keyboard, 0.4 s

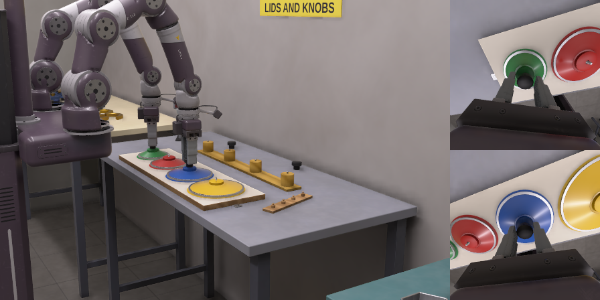R -109 443 1723, 0 100 0, 38 0 -93, 35. L -248 443 1964, 0 100 0, 9 0 -100, 40. Base. Camera 512, 0 24 97, 100 1 0

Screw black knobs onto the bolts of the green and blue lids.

R> f1 s1 e1 x10 L> e1 x15
